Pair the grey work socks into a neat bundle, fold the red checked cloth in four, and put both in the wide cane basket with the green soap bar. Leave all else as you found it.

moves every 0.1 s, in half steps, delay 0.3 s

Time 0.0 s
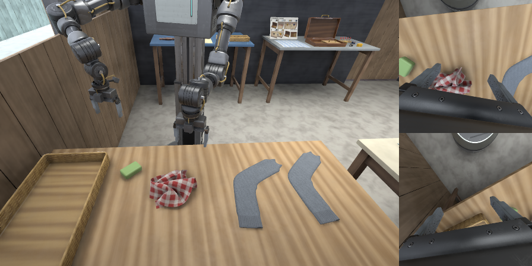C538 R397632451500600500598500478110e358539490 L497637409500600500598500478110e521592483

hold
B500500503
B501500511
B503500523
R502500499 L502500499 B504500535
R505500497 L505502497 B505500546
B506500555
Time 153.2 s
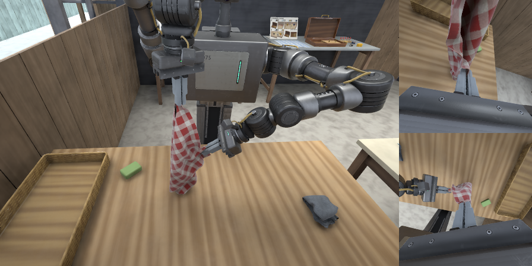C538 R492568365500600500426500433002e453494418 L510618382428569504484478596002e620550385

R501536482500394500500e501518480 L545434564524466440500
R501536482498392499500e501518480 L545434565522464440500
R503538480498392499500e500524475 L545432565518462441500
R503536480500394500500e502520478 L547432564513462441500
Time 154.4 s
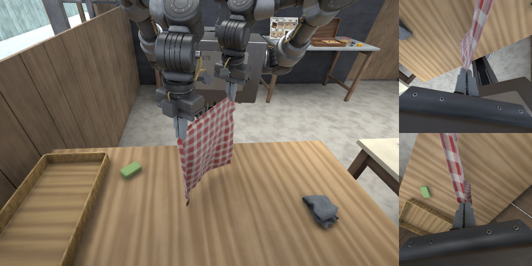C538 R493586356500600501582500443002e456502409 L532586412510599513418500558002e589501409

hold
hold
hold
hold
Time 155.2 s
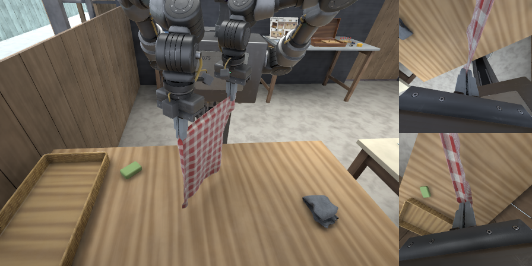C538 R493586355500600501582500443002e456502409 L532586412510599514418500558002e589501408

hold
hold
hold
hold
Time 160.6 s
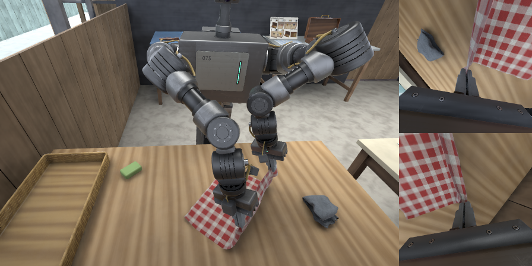C538 R537642326525595482578469446002e481551385 L575642380535594497424531557002e594534386

hold
R501500498
hold
hold
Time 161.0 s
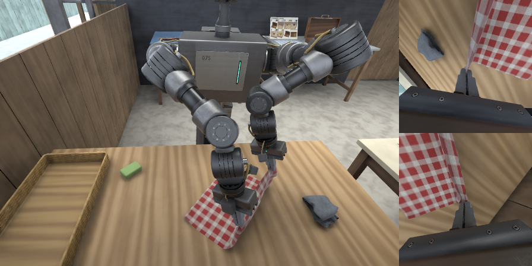C538 R537642326525595482578469446002e480551385 L575642381535594496424531557002e594534386

hold
hold
R481508516 L479508515
R460516533 L457516532
R441528545 L437528544
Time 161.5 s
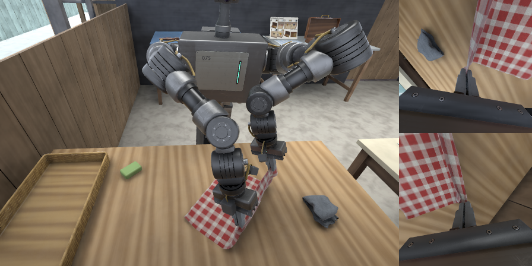C538 R537642326525595482578469446002e481552385 L575642381535594496424531557002e594534386

R434536547 L432536546
R435546545 L434546547
R439550544 L438550546
R444550541502500501500 L444550541
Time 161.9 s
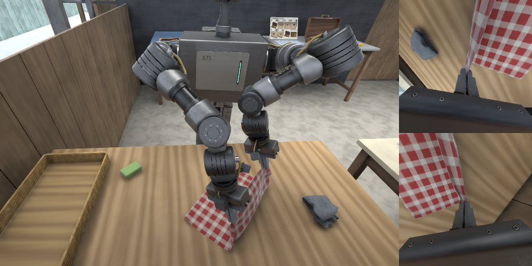C538 R529646332525595481578469446002e469549384 L566646387535593496424531557002e583539384

R444548539 L445548537499498502500e435544502
R449546536501500502500 L448546534501498502500e443542504
R455542532e461524498 L455542532501500502500
R459542529501498502500e461534498 L461542529501500502500
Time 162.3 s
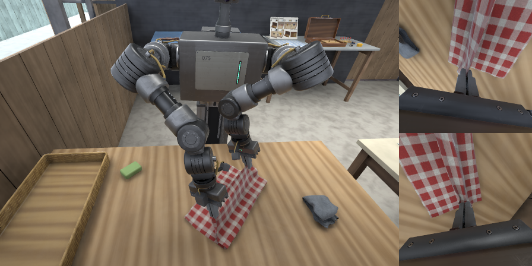C538 R517656341525595482578469445002e457552383 L554656395535594496424531557002e569549383

R462540527503500503500e459536500 L464538526501500502500
R465536524e471526501 L465536524501500502500e475548502
R469532523501500502522 L469532523501500502522e488554497
R480520513 L481520516
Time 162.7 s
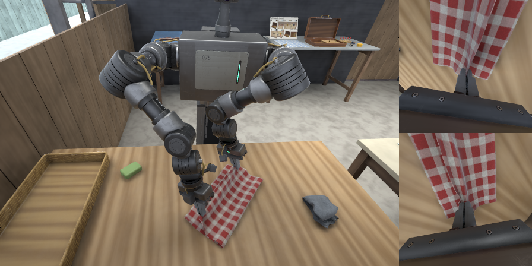C538 R508664347524596483579471446002e449558382 L545664401534594498423529556002e560557385

hold
hold
R502498501
hold
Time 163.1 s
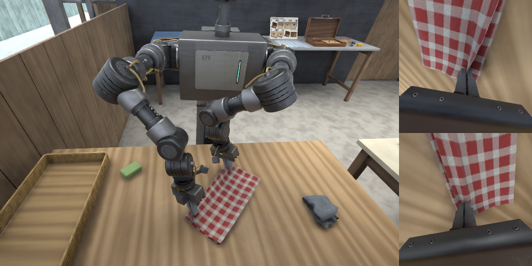C538 R502670350523596484579472445020e446560383 L540669405533595498422528557017e558564385

R499494502 L498496501
R490474508 L490474508
R480450513 L480450513
R475436518 L475436518
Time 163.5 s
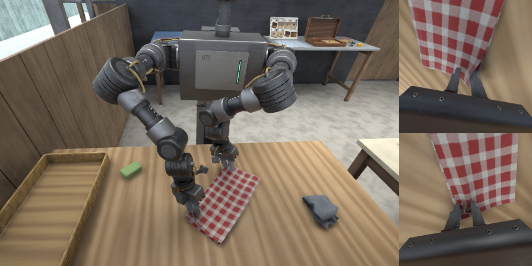C538 R503669350523596484579472445024e446560383 L540669405533595498422528557024e558564385

R478440521502504501506e463460515 L479442517499496502506
R503460530509528498500e473494507 L506466500493470511500
R530482537514556493510e494520498 L539492477487440519508
R552494545519578492500e521524491 L563508463487416528500
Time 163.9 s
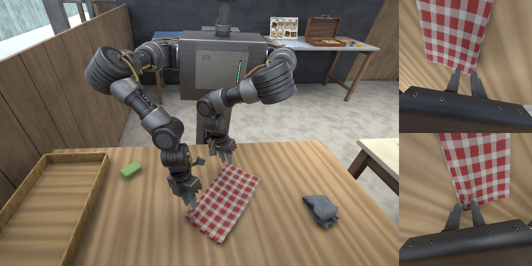C538 R498659354523596484578472445026e440551385 L536659408532595498422527556029e556556386

R562494549521588491507e538514489 L571512459488406530506
R563492554521592491500e551510488 L572510461492402529500
R560492557521594491507 L569508464497402526507
R559492559519596490500 L568508462502402525500
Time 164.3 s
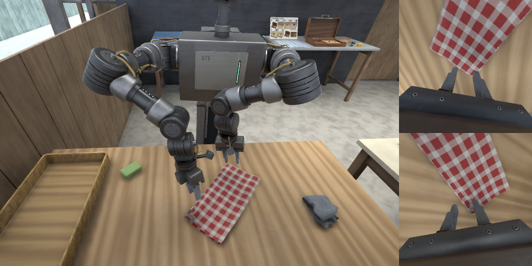C538 R506656362520597485543477413043e442554384 L545658402516599502402516509043e580556380

R564496562519594492505 L568508462506402524506
R569500568516586494500 L565508463510408523500e656528543
R572504579514574493500 L558508468513420520500e629520546
R570512587509554496500 L535504478509450513500e576514532
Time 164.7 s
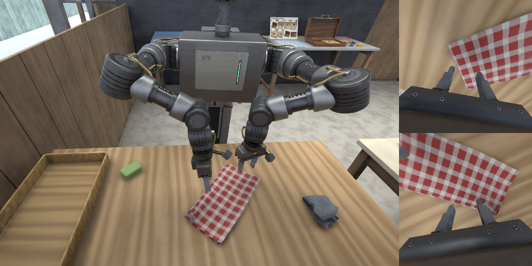C538 R518655373516598486481489402055e453557382 L559660395495600506417500445056e615562382

R566516589505534497500
R564522589502516499500 L498500499
R560522586
R553522576
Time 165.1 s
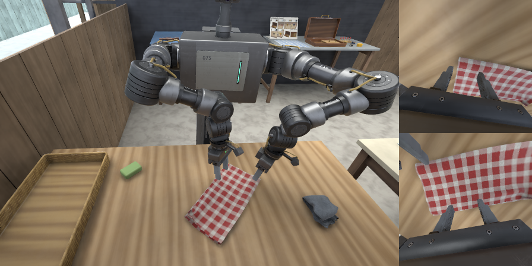C538 R532657390514598487445496417055e471561382 L567661390483598509444497417056e633565389

R542518561
R522510535
hold
hold
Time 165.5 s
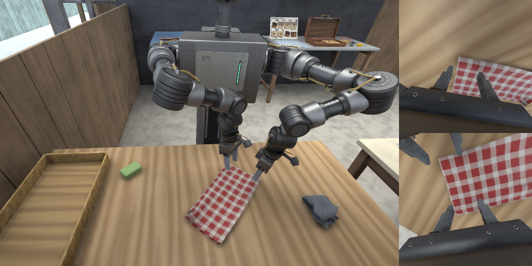C538 R543661405514598487443497418055e487566385 L567661390483598508443497418056e633565389

hold
hold
hold
hold
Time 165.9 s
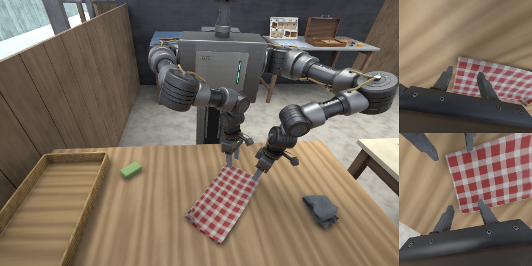C538 R544661406514598487443497418055e489566385 L567661390483598508443497418056e633565389

R499498502
hold
hold
hold
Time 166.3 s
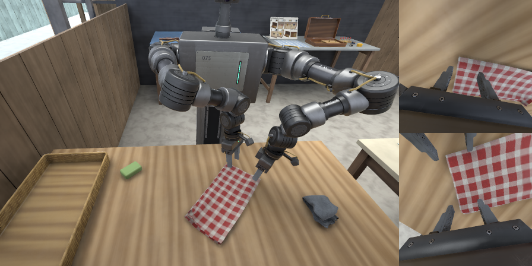C538 R544661406514598487443497418055e489566385 L567661390483598508443497418056e633565389

R502516501500498500500 L496514507500496500500
R501532502500494500500 L495530513500494500500
R501544502e506528500 L494542515
R500542500500496500500e504526501 L496542509500496500500
R500536500 L498538506
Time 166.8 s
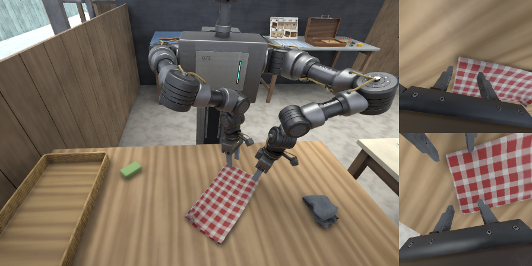C538 R544664407514598487444497417055e489569385 L566664391483598508445497417056e632567388

R499530502 L499532504
R500518500 L500518500
R500508500500500500483 L500508500500500500481
R499504498 L499504498
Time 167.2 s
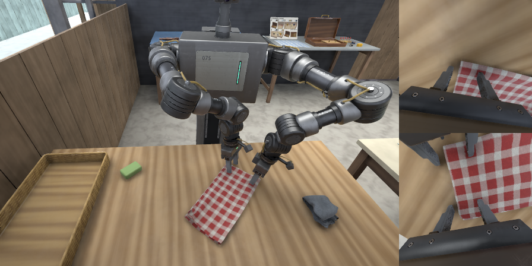C538 R544671407514598488446497416055e490574386 L566671393483598508446497416056e631573388

R495504495500500500464 L496504493500500500462
R491502487 L493504488
R489504485501500498490 L491504487502500501490
R488504482502500499490 L489504485502500501490
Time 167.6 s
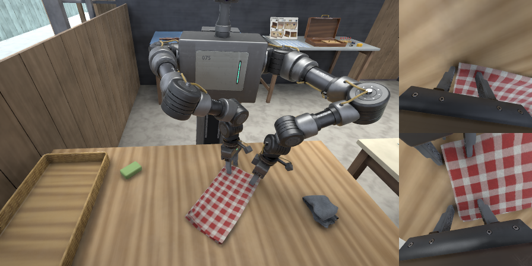C538 R544672406514598487446497416042e490574386 L565672392482598507446497416034e631574388

R486504482502500501491 L487504480502500501491
R485504479502500501491 L487504480501500498490
R488504482500500500492 L490504483501500498490
R491504487500500500495 L494504490500500500493
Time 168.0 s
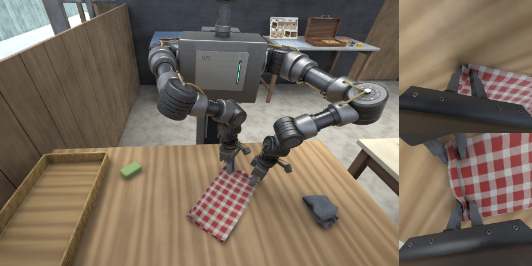C538 R542672403514598487446497416017e486574385 L563672389482598508446497416020e629574387

L497504495500500500493
L501504498500500500494
L501504498500500500494
L501504498502500501493
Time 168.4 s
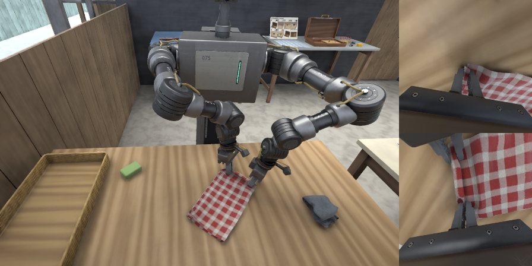C538 R540672401514598488446497416005e484574384 L562672387482598508446497416013e627574386

hold
hold
hold
hold
hold
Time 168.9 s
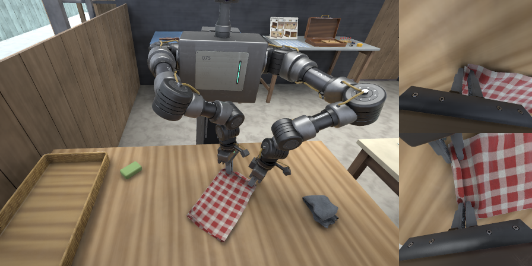C538 R540672401514598488446497416005e484574384 L562672387482598508446497416013e627574386

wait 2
R494488492 L496488493
R489472485502500499500 L491472485502500499500
R487458480 L487458480
R486454482502500499500 L486454482503500497500e484458492
R488454484502500499500 L488454482e483456494
R489462485 L489460485
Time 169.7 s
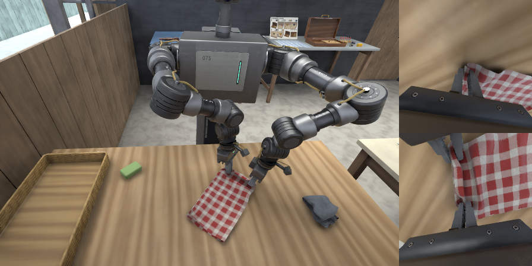C538 R538666398515598489446499416004e480570383 L560666384483598509446498416012e626571385

R494476490 L494476490
hold
hold
hold
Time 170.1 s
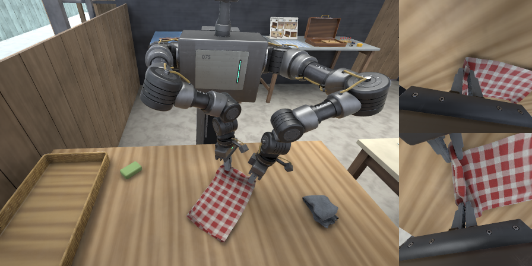C538 R537660396516598490446500416004e476564382 L558660382484598510446500416012e623564385

hold
R487484480500498500500 L487484480500498500500
R472466458 L474466456
R457450435500498500500 L459450436501498498500
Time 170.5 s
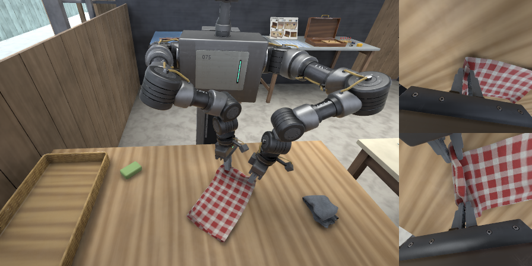C538 R537659396516598490446500416004e476564382 L558660382484598510446500416012e623564385

R449450427 L451448427
R443460417 L443460419
R442480413 L442480413
R440506412 L442506413
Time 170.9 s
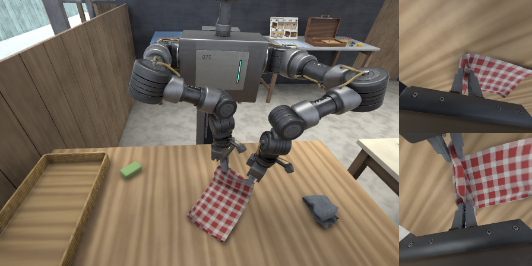C538 R530651385516598490447500415004e465557382 L552652371484598510447500415012e616558383

R440526412 L445526411
R444544415 L445544417
R448554422 L450556423
R454560432 L456564433
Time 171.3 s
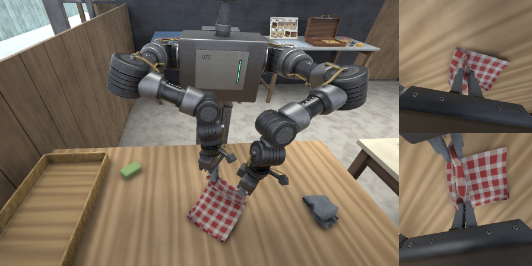C538 R518651368516598490447500415004e452557382 L540651354484598511447501415012e598559379

R459562442e488538499 L464564441
R470556455 L470558455
R479544470498500499522 L479546468498500499513
R489524485 L490526483
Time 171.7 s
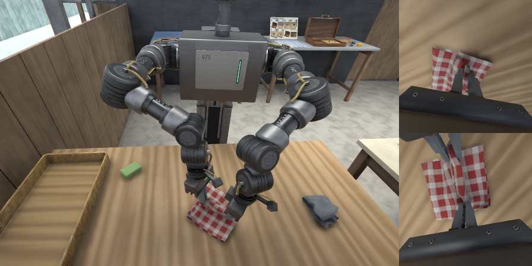C538 R509662354516598491447500415004e448565382 L531662340484598511447501415012e577570380

hold
hold
hold
hold
